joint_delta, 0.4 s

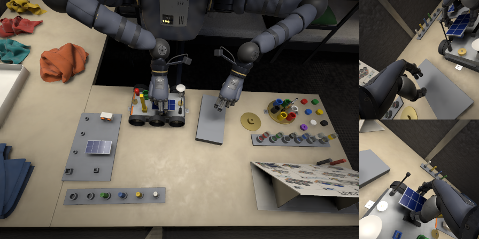R joints 116 19 -121 118 62 -66 109, 491 -34 125, 0 0 -100, 100 -1 0, 51, tips 15 12 125, 24 78 126, 7 79 125, -10 43 56, -22 42 51. L joints 116 64 -123 127 66 -47 47, 479 210 133, 0 -1 -100, -91 42 0, 32, tips 15 -23 124, 24 -70 125, 6 -70 125, -10 -40 66, -21 -39 60. Torso joints 701. Base. Camera 883 -7 744, -46 6 -89, 1 100 6

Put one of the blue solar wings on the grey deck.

R494497496500489497506485t501512499i499493500m500494499r500500500l500500500 L500500500500500500500499t500500500i500500500m500500500r500500500l500500500 B500500500
